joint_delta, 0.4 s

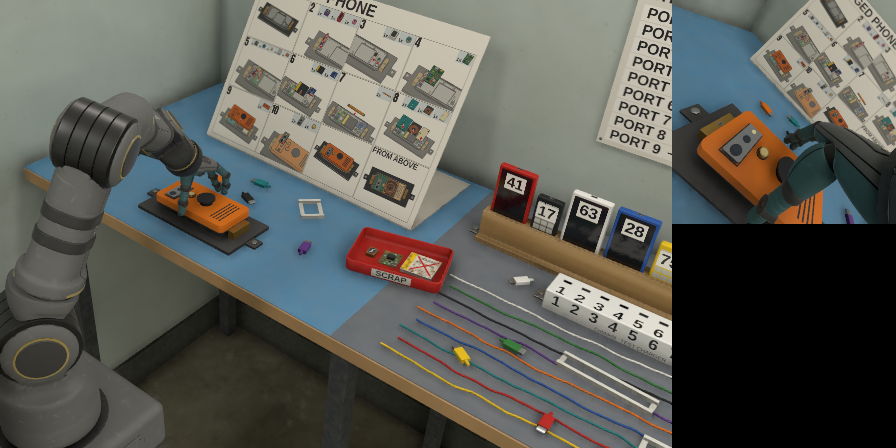R joints 28 20 56 111 -59 32 67, 512 151 44, 2 4 -100, 100 -1 2, 81, tips 12 -11 103, 18 89 104, 3 90 105. Torso joints 404. Base. Camera -326 -687 804, 69 45 -56, 58 -81 7

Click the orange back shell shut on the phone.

R608425606455684557337500t500500500i500500500m500499500 B500500500
